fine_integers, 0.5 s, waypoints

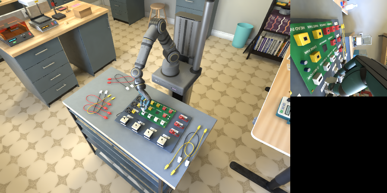R 510 96 928, 60 6 -80, -5 100 4, 7, tips 14 25 105, 14 50 106, 5 38 53. Base. Camera 1009 553 1758, -51 -45 -73, -62 78 -5
51037,9557,92780,-444,24993,722,656,1422,2464,10452,1415,4965,10568,539,3795,5298,0,0,0

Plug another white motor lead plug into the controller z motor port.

51110,9618,91158,-402,24782,842,0,1579,3968,9964,1595,3505,9991,539,3796,5287,0,6,0
